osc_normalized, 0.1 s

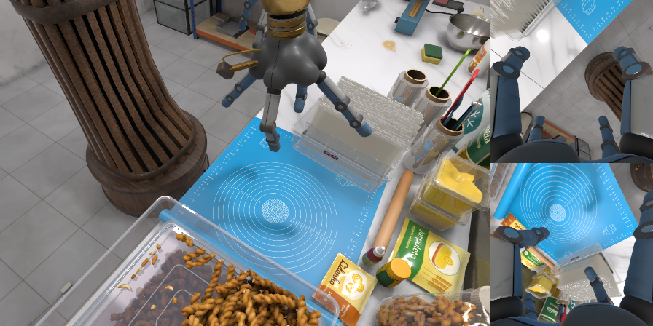R 756 -170 962, 20 2 -98, -7 100 0, 107, tips 0 -70 179, 146 0 158, 0 57 179, -146 0 158. L 576 115 966, 0 0 -100, 0 -100 0, 195, tips 0 110 179, 110 0 179, 0 -110 179, -110 0 179. Camera 886 -582 1354, -29 54 -79, 85 53 5

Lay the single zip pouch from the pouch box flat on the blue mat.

[0.100, 0.096, -0.018, -0.008, -0.020, 0.012, 0.13, 0.000, 0.023, 0.000, 0.000, 0.000, 0.000, 0.000, -0.022, 0.000, 0.000, 0.000, 0.000, 0.000, 0.000, 0.000, 0.000, 0.000, 0.000, -1.00, 0.000, 0.000, 0.000, 0.000, 0.000, 0.000, 0.000, 0.000, 0.000, 0.000, 0.000, 0.000]
